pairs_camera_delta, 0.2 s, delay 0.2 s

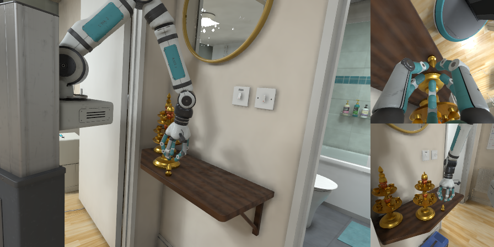R -54 136 932, -24 93 29, -68 -38 63, 35, tips 0 -26 147, 24 -8 146, 15 21 147, -15 21 146, -24 -8 147. Base. Camera 384, 9 -98 -16

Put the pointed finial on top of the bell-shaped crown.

position x=-4 y=+21 z=+5 rotation rx=+0.6 ry=-1.3 rz=-0.4 grip=+1 thumb thumb_x=+0 thumb_y=+1 thumb_z=+0 index index_x=+0 index_y=+0 index_z=+0 middle middle_x=+0 middle_y=-1 middle_z=-1 ring ring_x=+0 ring_y=+0 ring_z=+0 little little_x=+0 little_y=+0 little_z=+0 | base forward=+0 left=+0 turn_left=+0.0
